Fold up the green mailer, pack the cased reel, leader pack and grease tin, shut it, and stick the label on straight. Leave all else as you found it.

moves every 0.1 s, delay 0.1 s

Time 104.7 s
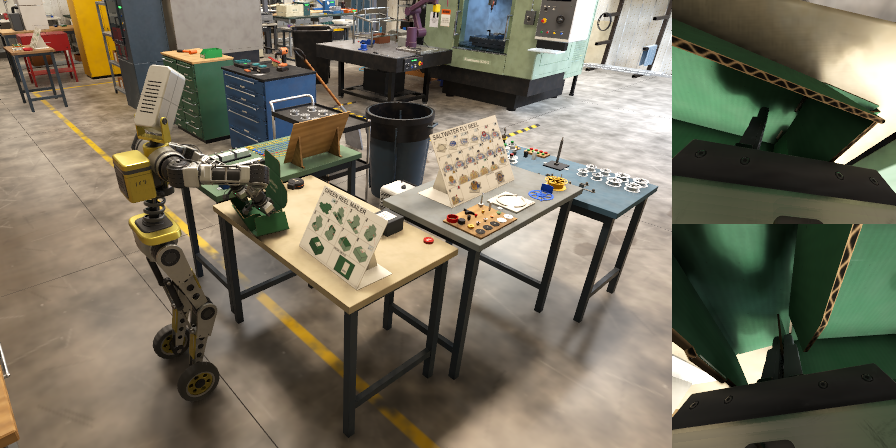C528 R423764754533590529435500576003e422674681 L386769799527594520441499581043e310703824

L500499504
L499492504500501499500
L496491505500505498500
L492495504499509499500
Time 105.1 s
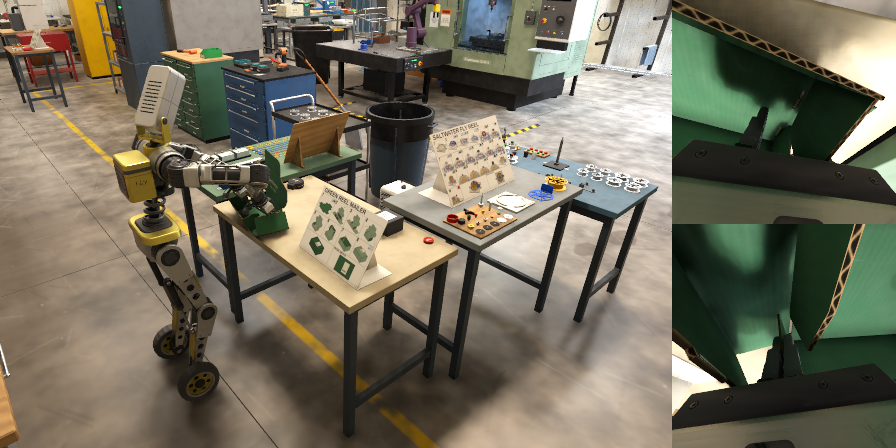C528 R423764754533590529435500576002e422674681 L385767800527594520442499581044e310703824

L490499505499511500500e486492510
L489501506500510500500e487492510
L492502505500506500500
hold
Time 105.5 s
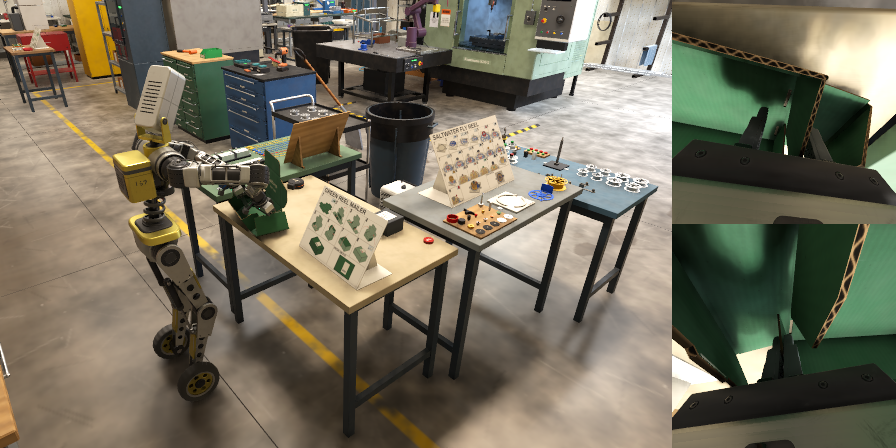C528 R423764754533590529435500576002e422674681 L381766801530594516454500589044e305700828

hold
hold
hold
L500507500
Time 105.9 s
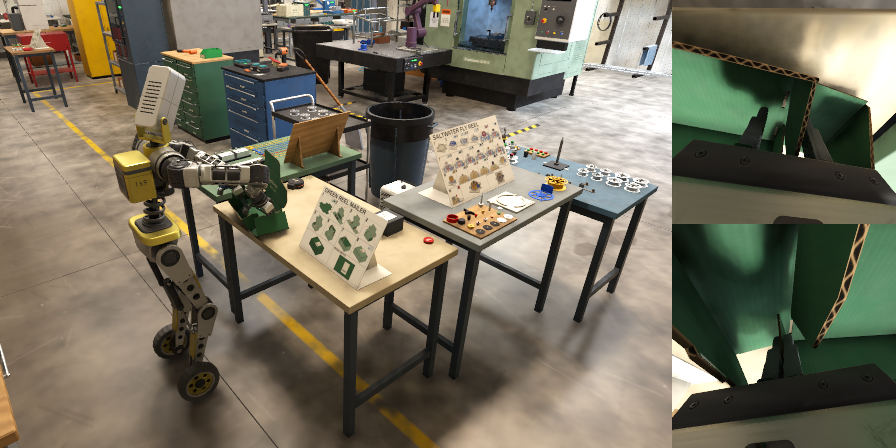C528 R423764754533590529435500576002e422674681 L381766801530594515455500589044e304700829

L501513501
L509511505
L517508509
L521510511
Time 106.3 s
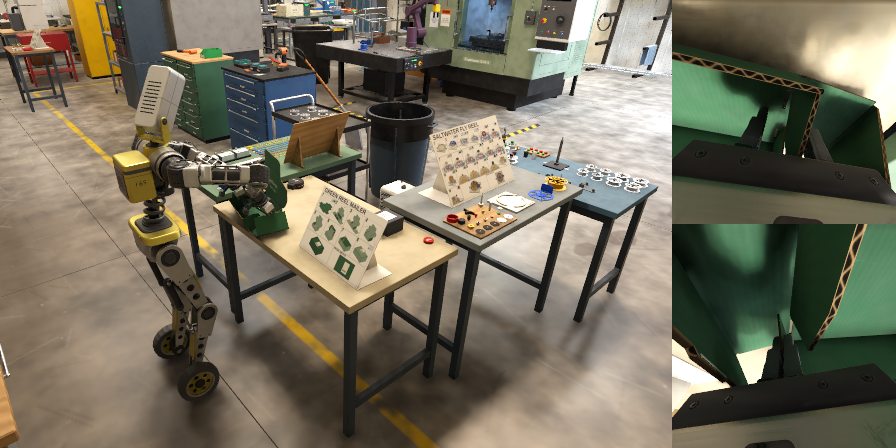C528 R423764754533590529435500576002e422674681 L384769803530594515455500589044e305701828

L520510511
L512508507
hold
hold
